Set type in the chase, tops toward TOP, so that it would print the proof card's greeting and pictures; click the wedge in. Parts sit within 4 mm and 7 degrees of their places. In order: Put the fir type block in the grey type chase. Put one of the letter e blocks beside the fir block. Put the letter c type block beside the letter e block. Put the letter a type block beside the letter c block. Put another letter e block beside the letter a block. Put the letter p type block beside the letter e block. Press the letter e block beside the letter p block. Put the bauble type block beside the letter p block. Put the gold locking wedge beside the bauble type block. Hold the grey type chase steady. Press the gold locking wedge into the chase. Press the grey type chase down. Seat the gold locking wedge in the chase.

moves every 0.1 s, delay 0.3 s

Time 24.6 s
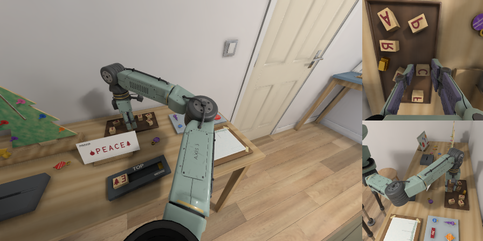C540 R441600367500600500537500407038e520558327

hold
hold
hold
R500502501500500500496
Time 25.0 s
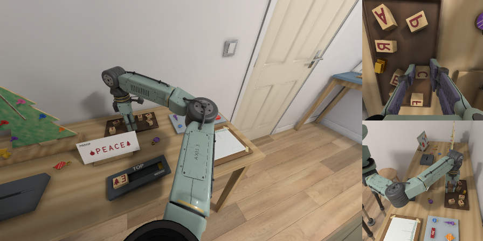C539 R441601367500600500537500407031e520559328

hold
hold
R500491500
R500479500
R499459499e492478496
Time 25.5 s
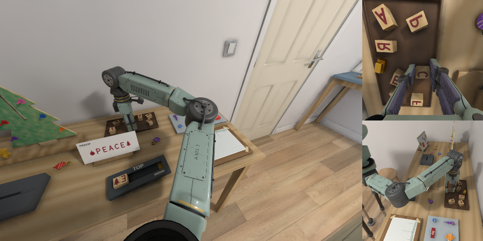C539 R441601367500600500537500407031e520559328

R500444497502500501500e493469492
R504440488509500504500e511469486
R509449477516499507500e532475481
R514467462520498509500e550485476
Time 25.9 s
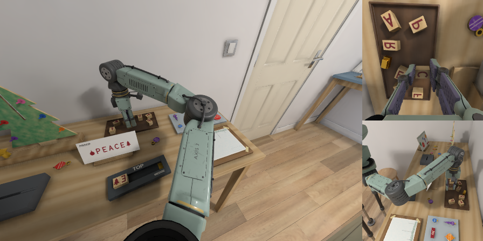C540 R441589367500600501537501407031e518550326

R517487451521498510500e559498473
R520498443517498509500e555504472
R523501436510498506500e545505474
R524507432502498502500e533506479
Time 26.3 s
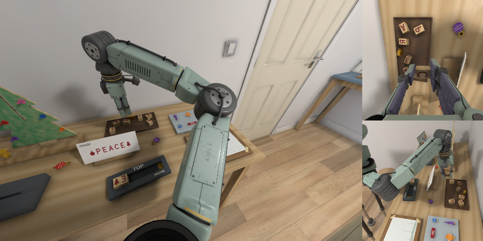C539 R445571355489596525537528411031e537544316

R525517429496497498500e525507484
R524529432489497494500e517507490
R522539437483498491500e509508497
R518543450483499491500e504510502
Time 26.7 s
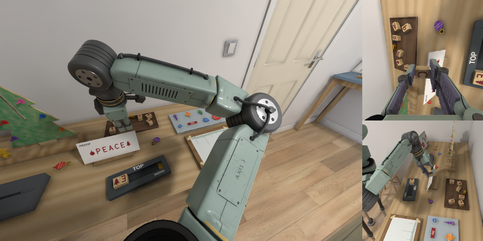C539 R454572327481591538537542417031e553546306

R513539466486499493500e501512504
R507528482491500495500e500508504
R502516494496500498500
R500507499
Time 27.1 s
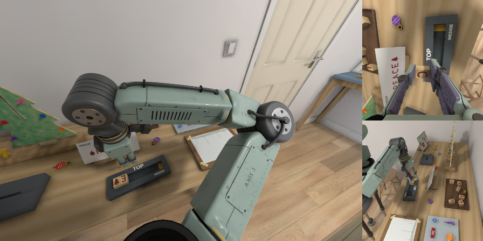C540 R463588304491598520542522412031e555550305

hold
hold
R500504500
R500508500
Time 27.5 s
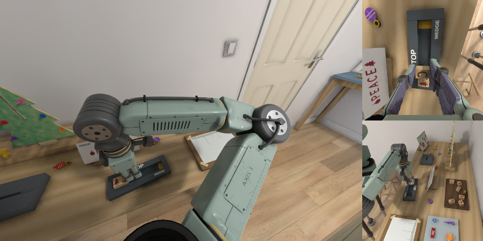C540 R464594301493599514543516411031e555551306

R500510500
R500509500
R500506499
R500504499499500499500
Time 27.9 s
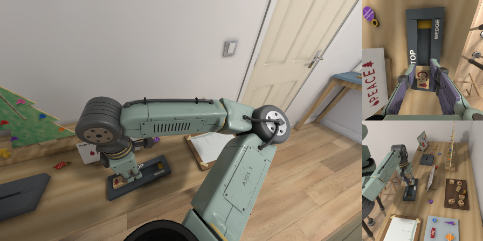C540 R464596301493599514543516411031e556552306

R499504501494500497500
R497505502489500495500
R497505502490500495500
R498505501494500497500
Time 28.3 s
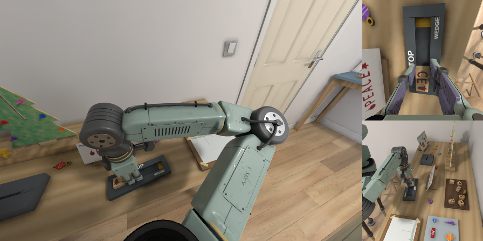C539 R463599301494599513543514411031e555553308

R499503500497500498500
hold
R500501500500500500500
R500501500
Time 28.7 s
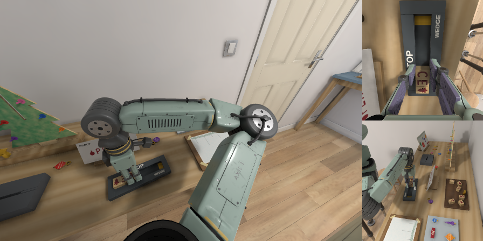C539 R463601302500600500543500410031e551554311

R500501500500500500510
R500501500500500500507
hold
hold
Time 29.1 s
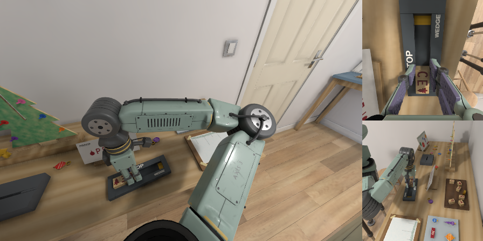C539 R462601302500600500543500410031e551554311

hold
hold
R500490500e499492497
R500477500e498486496
R500459501e496481495
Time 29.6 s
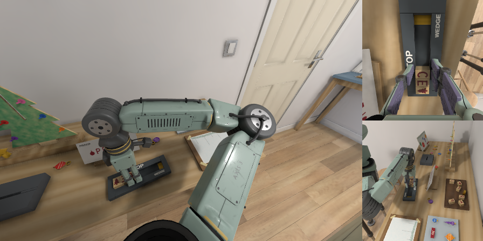C540 R462601302500600500543500410038e551554311

R499446503501501501497e495477493
R499443512506504504500e498476489
R498448525513509507500e505480486
R497467543519516512500e513490483
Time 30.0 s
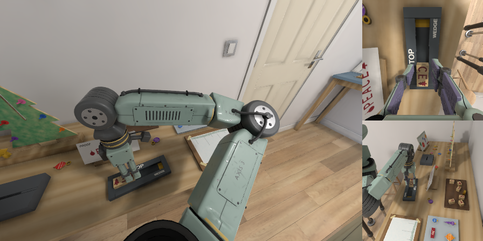C540 R462589302500600500543500410038e550547309

R495486557523522516500e519501483
R496497563520524515500e515504488
R496499567515525514500e508503494
R496499566508524512500e499501502
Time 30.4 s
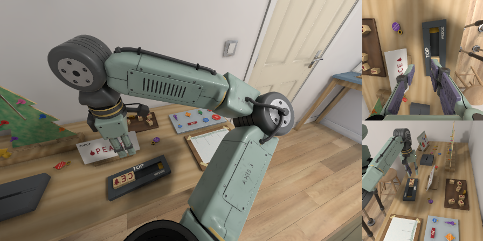C539 R461571315489597521526524406035e554542302

R496500567503524511500e490509515
R496502567501523510500e484516523
R496506566499523510500
R496515565492524507500
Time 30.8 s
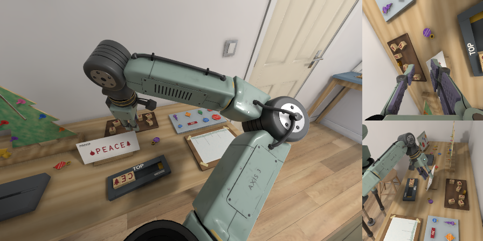C539 R460570343484589543487541410035e554544304

R497524563484524504500
R497532555479521500500e456507529
R498537546475518497500e449504527
R498538538476516496500e447507525
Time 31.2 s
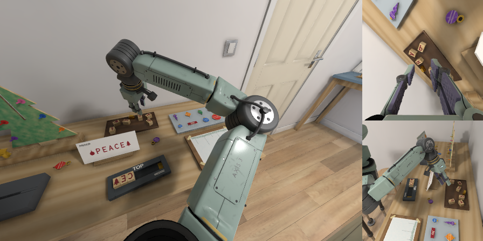C539 R459574370488591539453530417035e542549315

R499538528481512496500e456513520
R499531516488507496500
R500519507495503498500
R500510502499501499500
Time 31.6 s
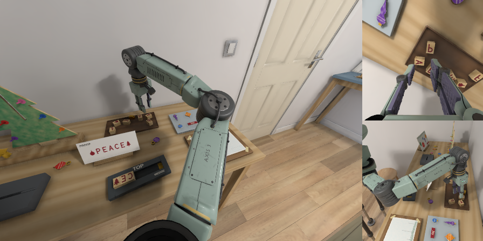C540 R458589388497600508433504426035e522552325

R501504500
hold
hold
hold
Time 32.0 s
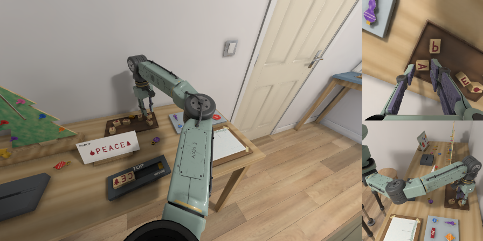C540 R458596391500600500430500429035e518555327

R500507500
R500513500
R500514500
R500511500
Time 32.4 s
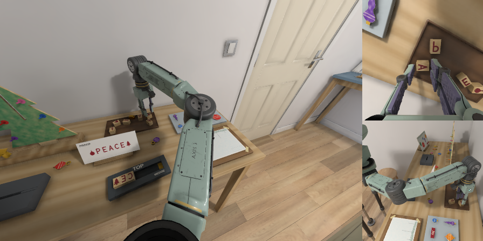C539 R458597391500600500430500429035e519556327

R499506500
hold
R500500500
R500500500500500500493
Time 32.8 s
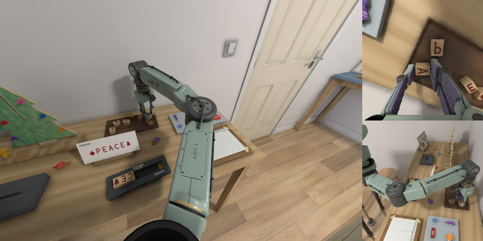C540 R458601391500600500430500429035e520558328

hold
hold
hold
hold
R500500500500500500495
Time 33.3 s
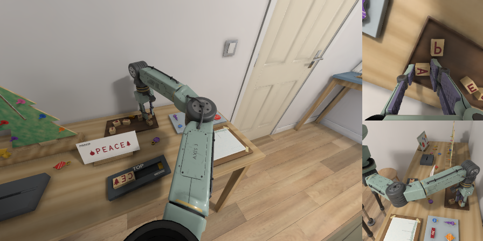C540 R458601391500600500430500429032e520558328

hold
hold
R500490500
R500477500e495487498
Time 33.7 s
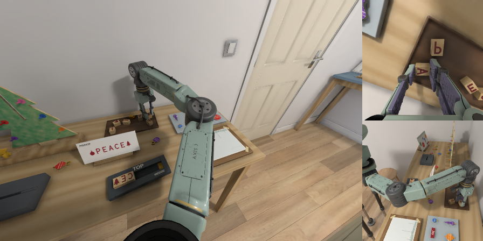C540 R458602391500600500430500429031e520558328

R500458500e491476494
R501445497502502501500
R501441487509509503500
R503448476515516505500
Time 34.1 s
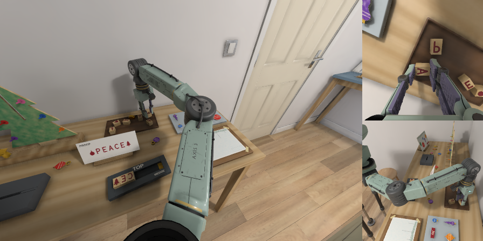C540 R458595391500600500430500429031e518553327

R505467465518523509500e554478471
R505488458518527513500e559495472
R505498452516530515500e555507474
R507499442509536518500e547505473
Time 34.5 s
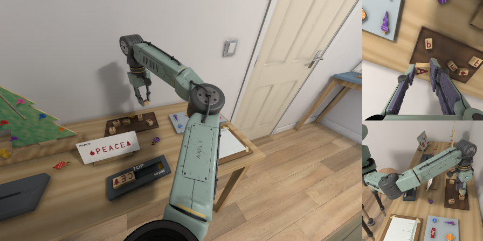C539 R459572384496599517419507442031e530542318

R508500432501540519500e536501475
R509502426493543518500e525505483
R509505424487545516500e517500486
R510513424479546512500e509490485
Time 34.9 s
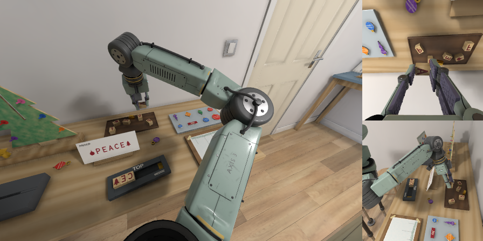C540 R461570362489591540401494486031e550543307

R510522426473545506500e504483485
R509534428468545498500e497488495
R508540436468540493500e493502508
R506541453475530491500e494507511
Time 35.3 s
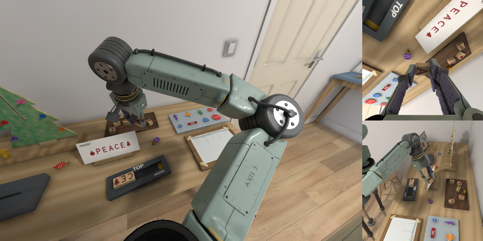C539 R465574330492596527417479551031e555540300

R504534472485518493500e496506508
R502522486492508496500e498503504
R500511496e500504503
R500504500
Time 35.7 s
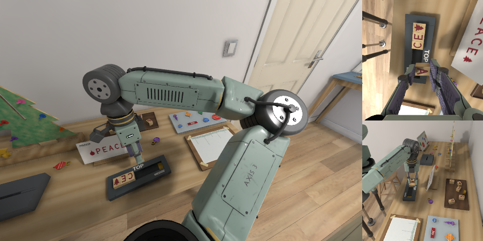C540 R467589307506599490453511587031e553540302

hold
hold
R500501500
R500505500
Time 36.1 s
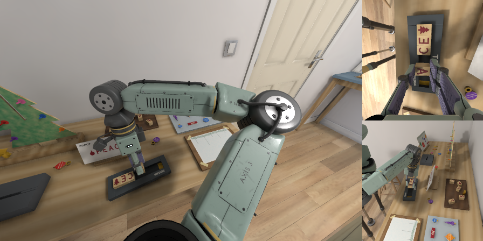C540 R468594305507599485457516589031e552541303

R500509500
R499510500
R499509500
R500506500
R500504501501500501500
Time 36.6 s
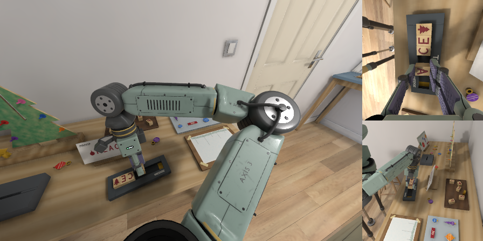C540 R468597305508599485457516589031e553542304

R499503499505500503500
R499504497509500505500
R499504497508500504500
R499504498504500502500
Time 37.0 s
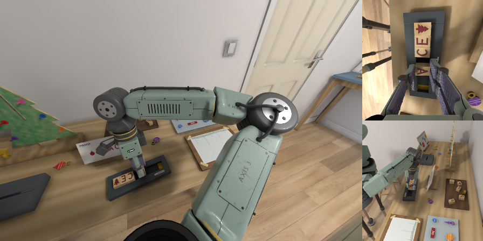C540 R467599305507599487456515589031e554543303

R499503499503500502500
R499503498504500502500
hold
hold
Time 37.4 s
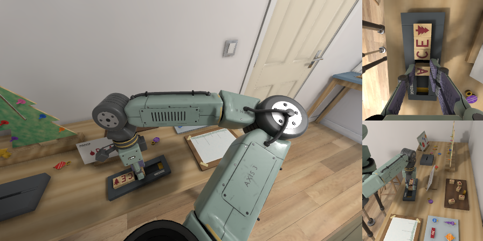C540 R467601304502600496456504590031e556543301

hold
R500501500500500500510
R500501500500500500507
hold
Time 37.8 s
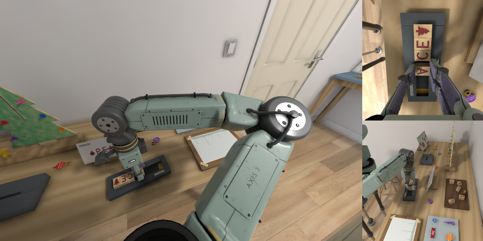C540 R467601304500600500456500590031e557543300

hold
hold
hold
R500490500
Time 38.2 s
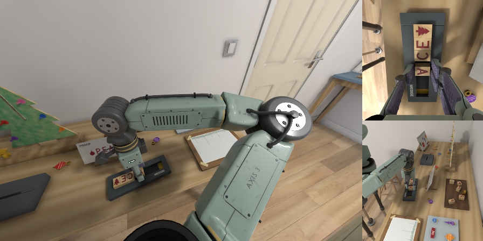C540 R467601304500600500456500590038e557543300

R500478500
R500459501
R498446503502499501497
R493443513507495503500
R488449525513491506500e493487497
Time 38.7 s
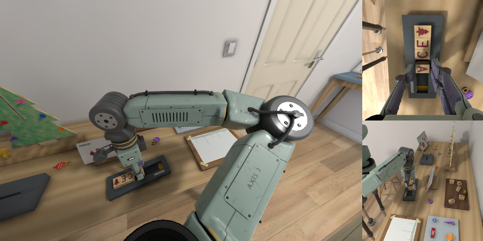C540 R467595304500600500456500590038e556541299

R479467543521485508500
R472485558527480508500
R468496566526477504500e488523526
R466499569522476500500e480528534
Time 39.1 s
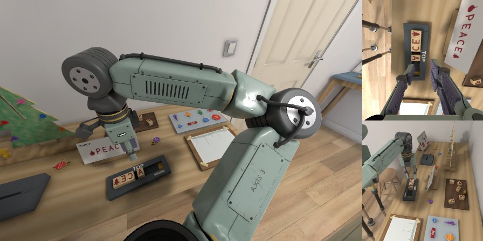C540 R463573311493599513449485584035e554536298

R465501569516476496500e474522533
R466505567510477492500e470511527
R467514567502477488500e459508528
R469524565494477485500e448510530
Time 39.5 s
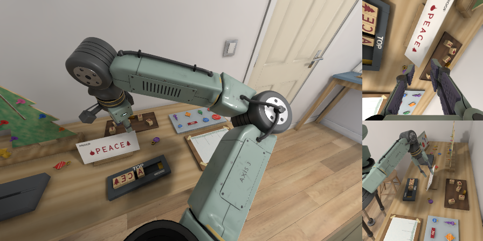C540 R450570339480590540426460554035e546545311

R473532555487480485500e442513529
R478534544483483485500e439510523
R482535537482485486500e437507517
R486535528484489489500e444511512
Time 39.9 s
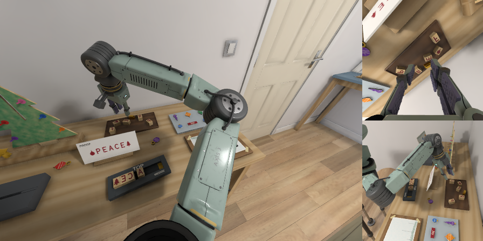C540 R437577366485594530407476526035e525549323

R491532518488493493500e460515508
R496523509494496497500
R499512503
hold
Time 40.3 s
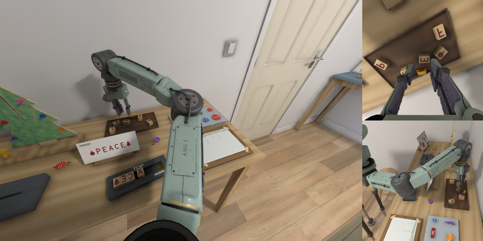C540 R430591380498600503401498511035e502554329

hold
hold
hold
R500507500
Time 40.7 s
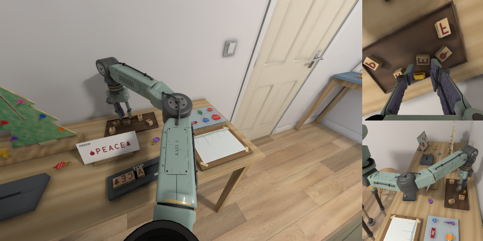C539 R430596382500600500400500509035e501556330

R499513500
R499515500
R500511500500500499500
R500505500
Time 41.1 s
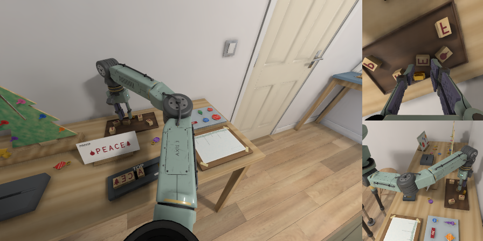C540 R430599382499600500400499509035e502557330

R500502500
hold
R500500500500500500493
hold
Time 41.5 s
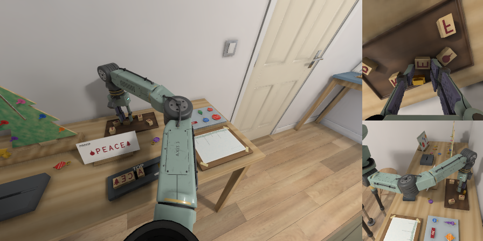C540 R429601382500600500400500509035e502559331

hold
hold
hold
R500501500500500500496
